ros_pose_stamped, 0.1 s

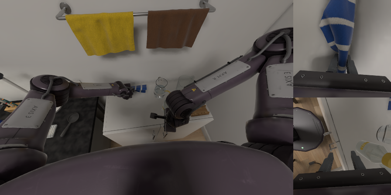R 302 -140 484, 26 0 -97, 95 -18 25, 48. L 648 80 380, 71 2 -70, 70 2 72, 21. Base. Camera 125 -9 1041, 54 -6 -84, -11 -99 0
right_pose: {position: {x: 0.3017, y: -0.1404, z: 0.4837}, orientation: {x: 0.761, y: 0.635, z: 0.101, w: 0.082}}
right_gripper: {position: 0.0483}
left_pose: {position: {x: 0.6480, y: 0.0804, z: 0.3801}, orientation: {x: 0.643, y: 0.661, z: 0.279, w: 0.270}}
left_gripper: {position: 0.0207}
base: {forward: 0.0000, left: 0.0000, turn_left: 0.000}

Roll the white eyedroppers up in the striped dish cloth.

right_pose: {position: {x: 0.3018, y: -0.1404, z: 0.4837}, orientation: {x: 0.761, y: 0.635, z: 0.101, w: 0.082}}
left_pose: {position: {x: 0.6481, y: 0.0799, z: 0.3802}, orientation: {x: 0.643, y: 0.661, z: 0.278, w: 0.270}}
left_gripper: {position: 0.0198}
base: {forward: 0.0002, left: 0.0000, turn_left: 0.000}
